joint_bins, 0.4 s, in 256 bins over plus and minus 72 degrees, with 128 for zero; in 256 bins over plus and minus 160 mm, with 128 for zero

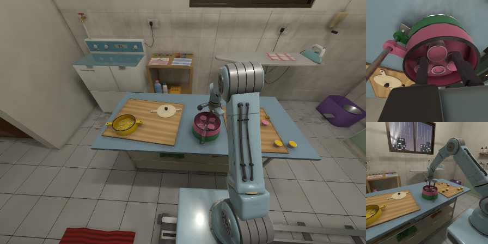R joints -12 37 -13 96 -4 55 39, 596 26 115, 0 0 -100, -87 -50 0, 46. Torso joints 468. Base. Camera 19 188 674, 67 3 -74, 4 -100 0

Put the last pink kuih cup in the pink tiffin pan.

141 128 128 122 125 136 113 163 129 128 128 128
